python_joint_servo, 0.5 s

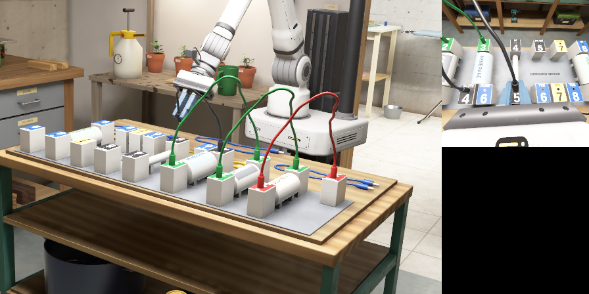R joints -7 22 117 -37 2 -151, 658 64 1017, 64 6 -76, 21 -97 10, 13. Torso joints 512. Base. Camera 1876 1263 1424, -73 -63 -28, -66 75 6
arm.servo_j([-0.114, 0.380, 2.036, -0.653, 0.029, -2.628])
arm.gripper.move(0.013)
torso.move(0.512)
base.move(0.000, 0.000, 0.000)

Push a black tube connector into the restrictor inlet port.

arm.servo_j([-0.016, 0.636, 1.742, -0.967, -0.364, -2.436])
arm.gripper.move(0.000)
